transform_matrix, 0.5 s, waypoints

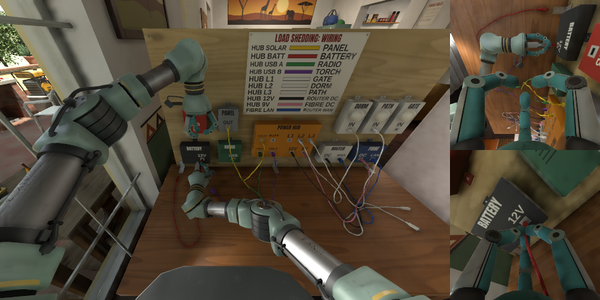R 687 123 94, 100 2 0, 0 -17 -99, 1, tips 0 -8 145, 8 4 145, -7 4 145. L 593 94 328, 0 0 -100, 86 50 0, 25, tips 0 21 132, 18 -10 133, -18 -10 132. Base. Head 0 36. Camera 114 1 608, 81 0 -59, 0 -100 0
right matrix: 0.019 -0.001 1.000 0.687 -0.986 -0.166 0.019 0.123 0.166 -0.986 -0.004 0.094; gripper: 0.001; thumb: 0.000 -0.008 0.145; index: 0.008 0.004 0.145; middle: -0.007 0.004 0.145
left matrix: -0.505 0.863 0.002 0.593 0.863 0.505 -0.005 0.094 -0.005 0.000 -1.000 0.328; gripper: 0.025; thumb: 0.000 0.021 0.132; index: 0.018 -0.010 0.133; middle: -0.018 -0.010 0.132
base: 0.000 0.000 0.000
head: 0.001 0.628

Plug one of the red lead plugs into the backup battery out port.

right matrix: 0.019 0.000 1.000 0.702 -0.986 -0.166 0.019 0.123 0.166 -0.986 -0.003 0.095; gripper: 0.003; thumb: 0.000 0.005 0.138; index: -0.009 -0.005 0.133; middle: 0.010 -0.006 0.133
left matrix: -0.505 0.863 0.002 0.593 0.863 0.505 -0.005 0.093 -0.005 -0.001 -1.000 0.328; gripper: 0.026; middle: -0.018 -0.011 0.132
